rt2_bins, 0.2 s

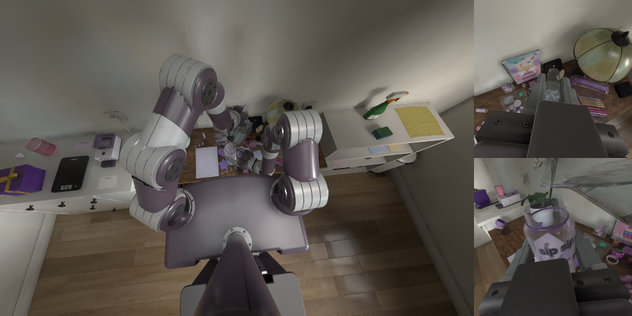R 359 -11 934, 61 77 -15, 79 -62 3, 65. L 484 -89 1103, 65 -42 -63, -54 -84 0, 26. Camera 0 -7 1734, 37 -4 -93, -11 -99 0

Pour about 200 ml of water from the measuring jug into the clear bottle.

0 128 128 128 128 128 128 102 126 129 132 124 121 128 210
